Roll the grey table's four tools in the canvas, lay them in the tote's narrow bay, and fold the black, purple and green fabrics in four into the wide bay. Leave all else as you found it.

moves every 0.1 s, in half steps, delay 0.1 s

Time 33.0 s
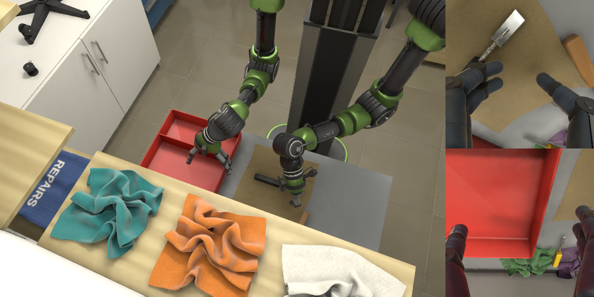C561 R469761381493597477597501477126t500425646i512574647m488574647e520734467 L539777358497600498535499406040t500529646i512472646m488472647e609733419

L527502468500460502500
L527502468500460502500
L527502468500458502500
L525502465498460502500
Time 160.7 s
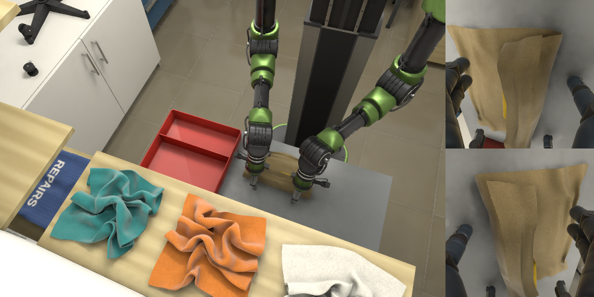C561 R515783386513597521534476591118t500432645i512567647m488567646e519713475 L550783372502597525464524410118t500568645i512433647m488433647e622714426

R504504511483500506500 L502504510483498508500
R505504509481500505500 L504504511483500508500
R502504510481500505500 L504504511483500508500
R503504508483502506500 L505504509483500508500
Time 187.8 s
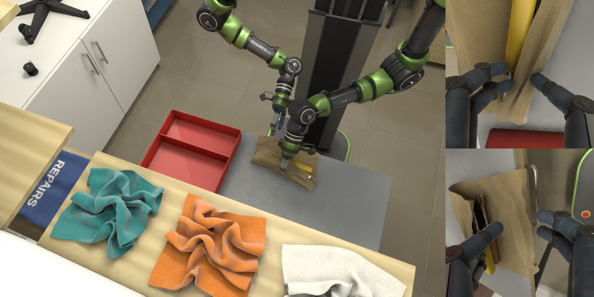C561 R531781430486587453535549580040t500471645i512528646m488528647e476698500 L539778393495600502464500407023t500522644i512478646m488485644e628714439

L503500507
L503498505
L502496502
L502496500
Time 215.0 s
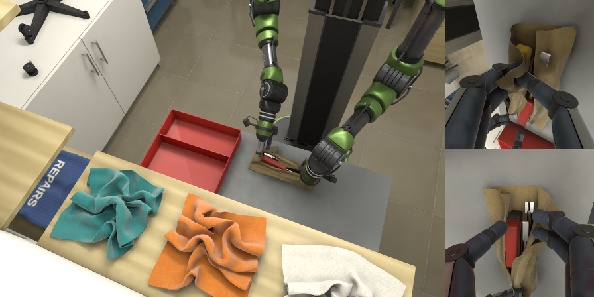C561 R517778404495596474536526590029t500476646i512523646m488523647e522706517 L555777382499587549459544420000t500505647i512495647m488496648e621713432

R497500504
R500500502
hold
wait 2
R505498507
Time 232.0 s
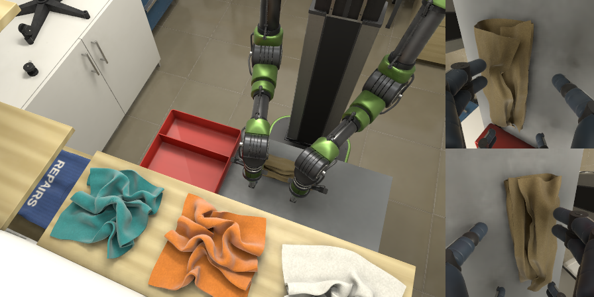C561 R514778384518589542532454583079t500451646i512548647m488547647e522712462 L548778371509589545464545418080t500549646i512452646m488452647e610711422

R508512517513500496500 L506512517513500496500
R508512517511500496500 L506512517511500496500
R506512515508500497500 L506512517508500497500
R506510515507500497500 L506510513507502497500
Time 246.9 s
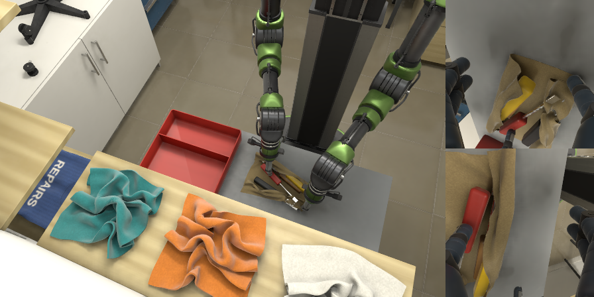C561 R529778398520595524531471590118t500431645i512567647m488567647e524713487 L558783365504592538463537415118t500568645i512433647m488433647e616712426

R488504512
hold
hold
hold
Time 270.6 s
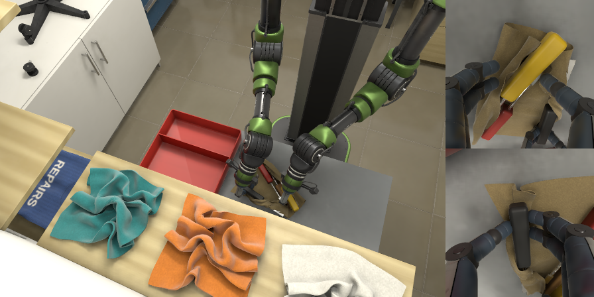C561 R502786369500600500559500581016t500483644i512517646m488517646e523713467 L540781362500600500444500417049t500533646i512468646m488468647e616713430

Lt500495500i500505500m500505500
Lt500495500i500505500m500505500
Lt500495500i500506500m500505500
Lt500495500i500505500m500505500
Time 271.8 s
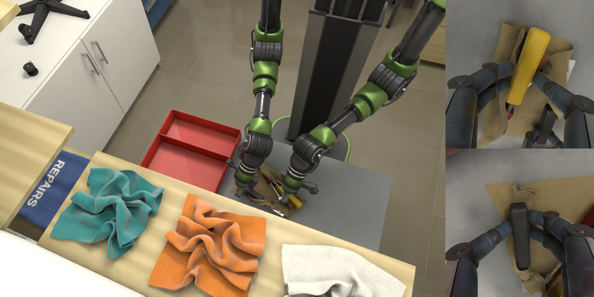C561 R502786369500600500559500581016t500483644i512517646m488517646e523713467 L540781362500600500444500417023t500524646i512486647m488482648e616713430

Li500506500m500508499
Li500506500m500509499
Li500501499
Li500500499m500510498
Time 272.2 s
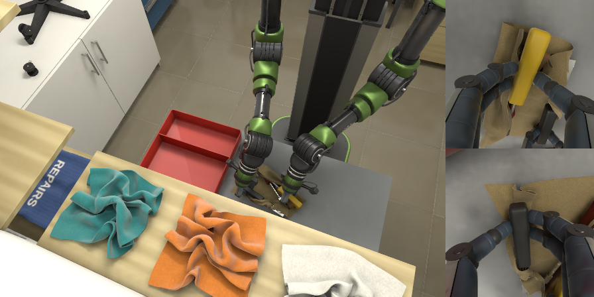C561 R502786369500600500559500581016t500483644i512517646m488517646e523713467 L540781362500600500444500417020t500525646i512491647m488485649e616713430

Lt500494498i500504498m500507497
Lt500486495i500511496m500513494
Lt500478492i500517493m500518491
Lt500476490i500518492m500520490
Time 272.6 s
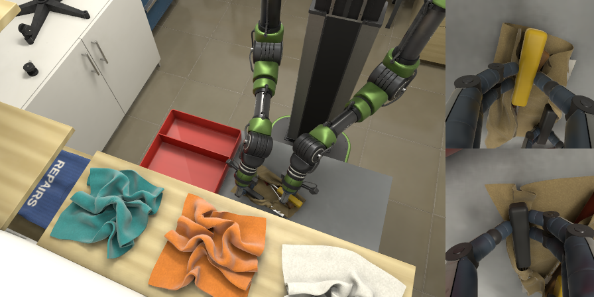C561 R502786369500600500559500581016t500483644i512517646m488517646e523713467 L540781362500600500444500417018t500524646i512491647m488487648e616713430

Lt500477491
hold
L500498500
hold
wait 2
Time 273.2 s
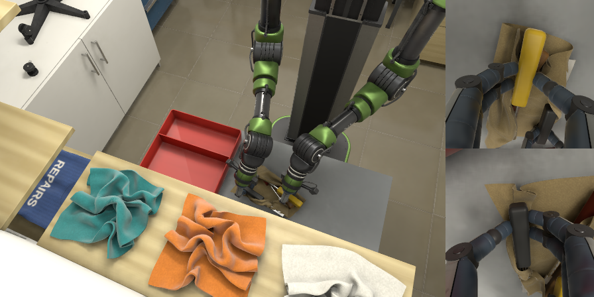C561 R502786369500600500559500581016t500483644i512517646m488517646e523713467 L540781361500600500444500417017t500523645i512491647m488487648e616713430

hold
hold
hold
hold
L502498500
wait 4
L500498502
hold
L502496502
hold
hold
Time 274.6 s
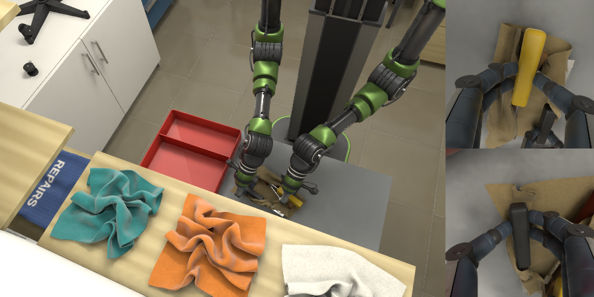C561 R502786369500600500559500581016t500483644i512517646m488517646e523713467 L540781361500600500444500417017t500523645i512491647m488487648e616713430

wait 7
L502494500
L502486498
L505478497
L507472497
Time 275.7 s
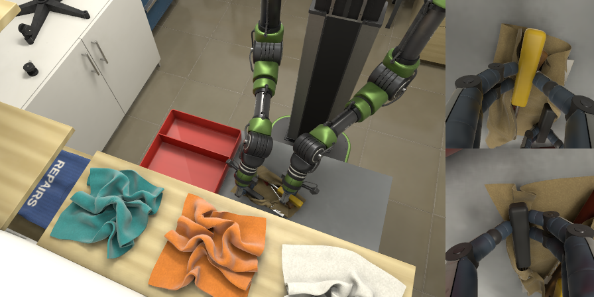C561 R502786369500600500559500581016t500483644i512517646m488517646e523713467 L540780361500600500444500417017t500523645i512491647m488487648e616713430

L507474497
L506480499
L504488501500500498500
hold
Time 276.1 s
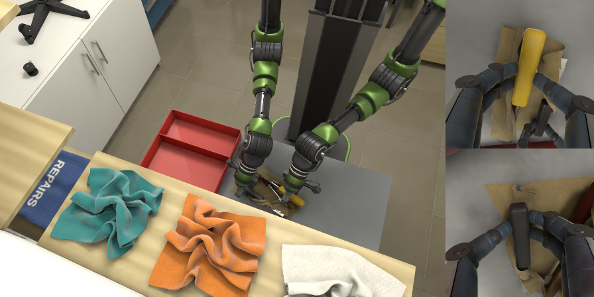C561 R502786369500600500559500581016t500483644i512517646m488517646e523713467 L541776360499600500444499417017t500523645i512491647m488487648e617713431

hold
hold
L505498507
L510496516
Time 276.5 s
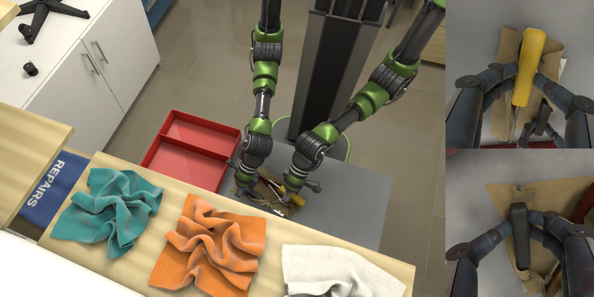C561 R502786369500600500559500581016t500483644i512517646m488517646e523713467 L541775360500600500444500417017t500523645i512491647m488487648e617713431

L517496525
L522496532
L525498536
L525502538
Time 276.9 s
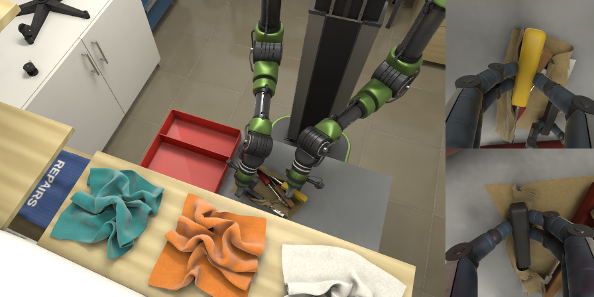C561 R502786369500600500559500581016t500483644i512517646m488517646e523713467 L544775365500600500444500417017t500523645i512491647m488487648e620713433

L523506536
L523512536
L521516533
L521520533
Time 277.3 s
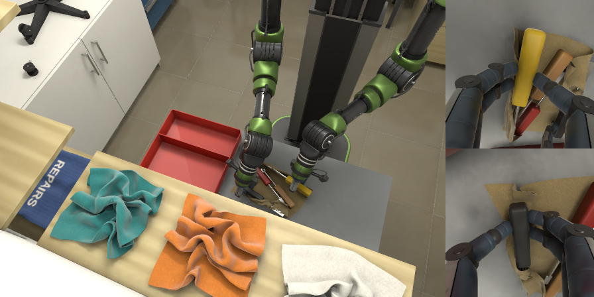C561 R502786369500600500559500581016t500483644i512517646m488517646e523713467 L548777371500600500444500417017t500523645i512491647m488487648e625714438

L522524532
L520526529
L518528527
L515528524
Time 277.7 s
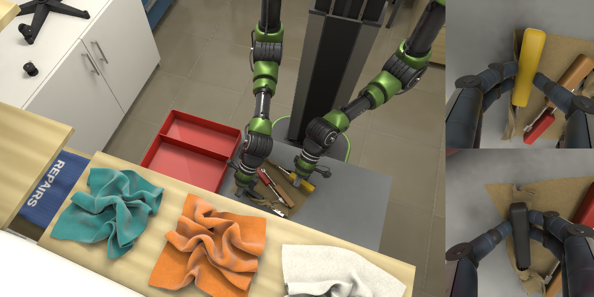C561 R502786369500600500559500581016t500483644i512517646m488517646e523713467 L552781376500600500444500417017t500523645i512491647m488487648e630714441

L513526520
L510520516
hold
hold
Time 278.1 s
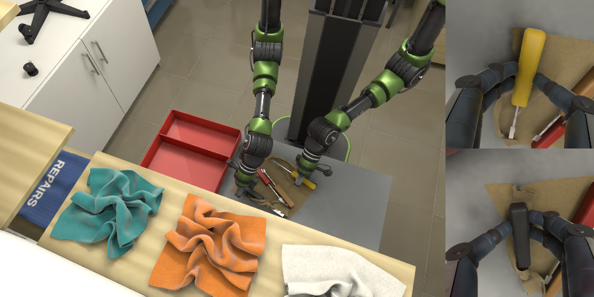C561 R502786369500600500559500581016t500483644i512517646m488517646e523713467 L554785379500600500444500417017t500523645i512491647m488487648e633713443

hold
hold
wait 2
Rt500519492i500483494m500483493
hold
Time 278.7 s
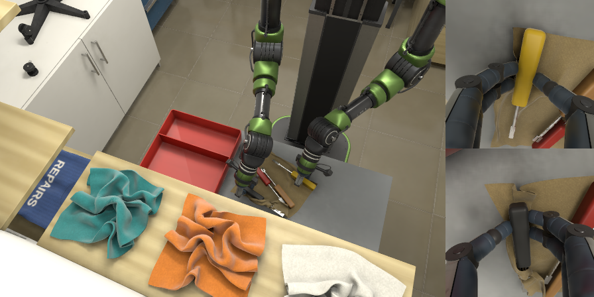C561 R502786369500600500559500581016t500483644i512517646m488517646e523713467 L554786379500600500444500417017t500523645i512491647m488487648e633713443

hold
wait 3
L502500502t500481493i500515493m500517492
Lt500491497i500500497m500503496
Lt500504500i500486500m500487499
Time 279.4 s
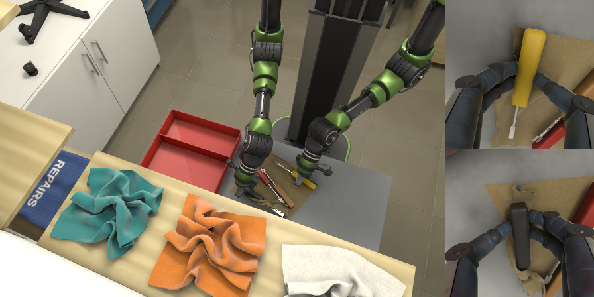C561 R502786369500600500559500581016t500483644i512517647m488517646e523713467 L554786379500600500444500417017t500523645i512491647m488487648e633713443

Lt500509500i500480499m500482499
Lt500511501i500480500m500482500
Lt500507501i500487500m500489500
Li500494500m500496500
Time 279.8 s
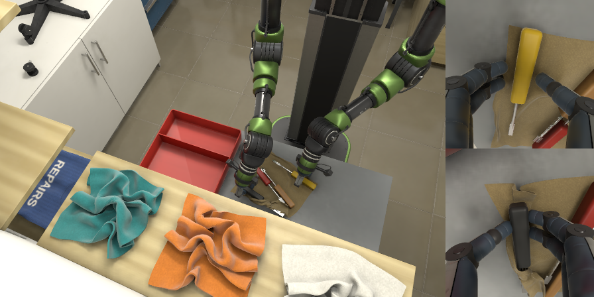C561 R502786369500600500559500581016t500483644i512517647m488517646e523713467 L554786379500600500444500417039t500530645i512474646m488472647e633713443

Li500499500
Lm500501500
hold
L500500500
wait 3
L500492502
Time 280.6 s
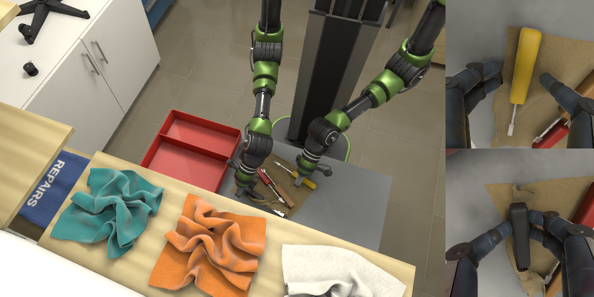C561 R502786369500600500559500581016t500483644i512517647m488517646e523713467 L554786379500600500444500417047t500532646i512469646m488469647e633713443

L502482502
L500466498
L497454493
L490450484
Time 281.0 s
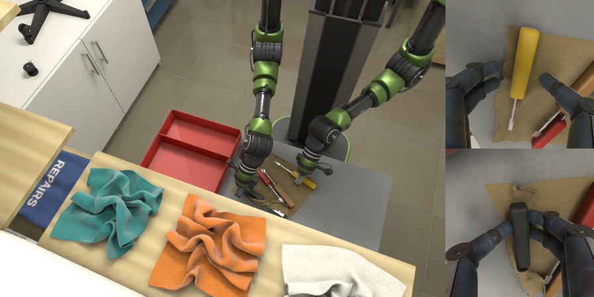C561 R502786369500600500559500581016t500483644i512517647m488517646e523713467 L554782379500600500444500417047t500532646i512469646m488469647e633713443

L484452473
L475460462
L472468455
L471478453
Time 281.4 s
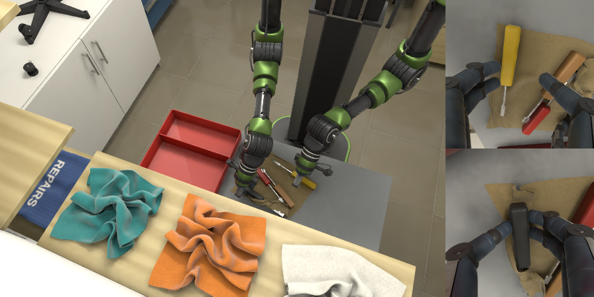C561 R502786369500600500559500581016t500483644i512517647m488517646e523713467 L551774374500600500444500417047t500532646i512469646m488469647e630714441

L471486451
L472492455
L479496463
L487498476
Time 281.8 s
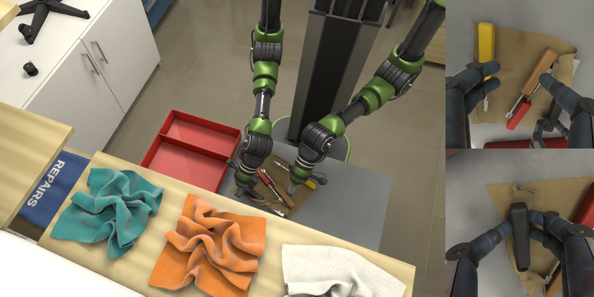C561 R502786369500600500559500581016t500483644i512517647m488517646e523713467 L545772365501600500444500417047t500532646i512469646m488469647e622713435

L494498489
L498498498
hold
hold
L501502496508500501500
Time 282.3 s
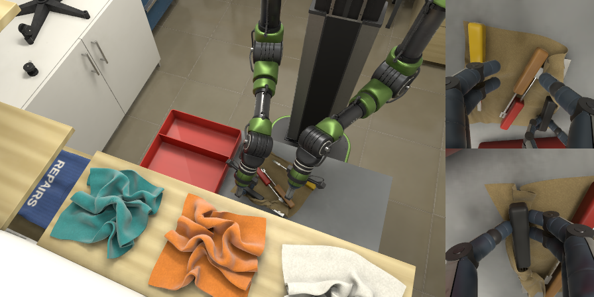C561 R502786369500600500559500581016t500483644i512517647m488517646e523713467 L544772363500600500444500417047t500532646i512469646m488469647e620713433

L498504488516498500500
L497508479527496498500
L494512473535496497500
L494514471539496496500
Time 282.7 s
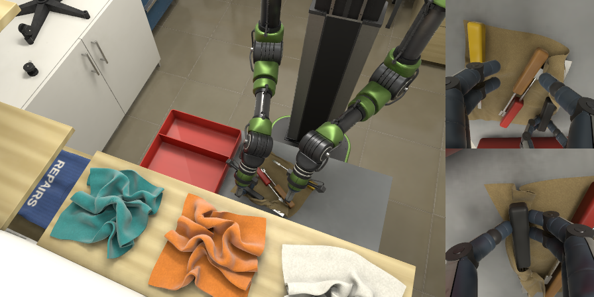C561 R502786369500600500559500581016t500483644i512517647m488517646e523713467 L544773361501600508445507417047t500532646i512469646m488469647e617713430

L494514471537498495500
L496516475531498496500
L497520481520498499500
L498524490512498500500
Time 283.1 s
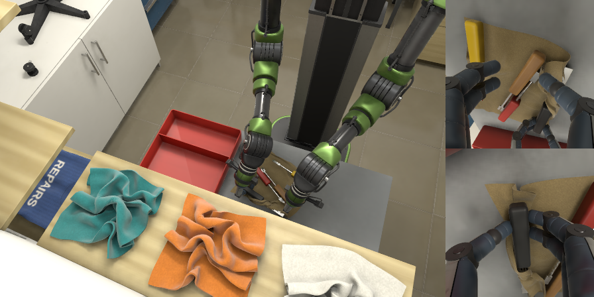C561 R502786369500600500559500581016t500483644i512517647m488517646e523713467 L542776356503595530447527420047t500532646i512469646m488469647e608709418

L499528496
L498528498
L498528500
L500524500
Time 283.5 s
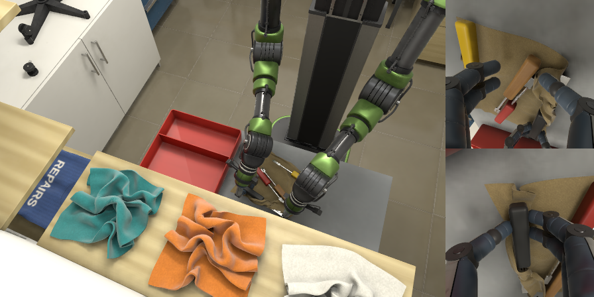C561 R502786369500600500559500581016t500483644i512517647m488517646e523713467 L542781355503593536448532421047t500532646i512469646m488469647e605707413

L500518502
L502510502
hold
hold
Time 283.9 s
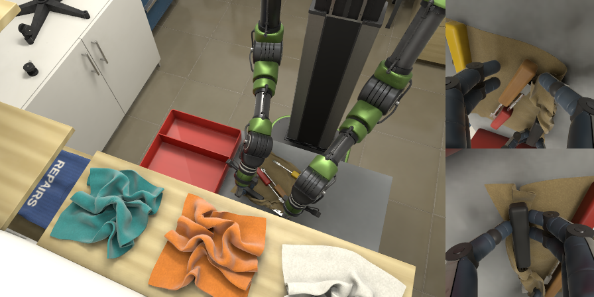C561 R502786369500600500559500581016t500483644i512517647m488517646e523713467 L541784355503593536447532421047t500532646i512469646m488469647e604707413

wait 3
L500500502
L499502504
L497506504
L497508504
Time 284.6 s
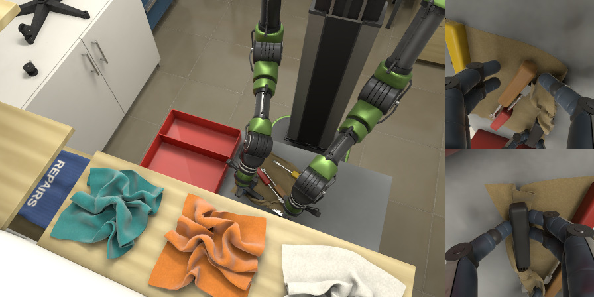C561 R502786369500600500559500581016t500483644i512517647m488517646e523713467 L541785355503593535447532421047t500532646i512469646m488469647e604707413

L497510504
L497510506
L499510506
L499510506
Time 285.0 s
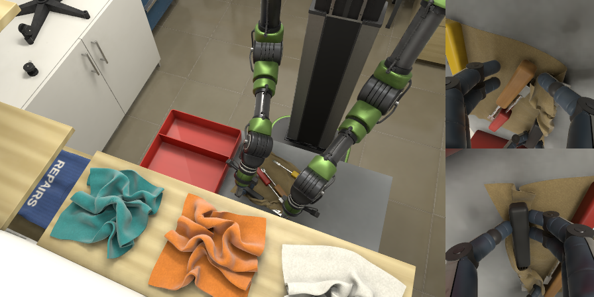C561 R502786369500600500559500581016t500483644i512517647m488517646e523713467 L541786355503594535447531421045t500531645i512469646m488469647e604707412

L501510506
R500498500 Lt500504501
L503508507t500505501
Lt500506501
Lt500507501
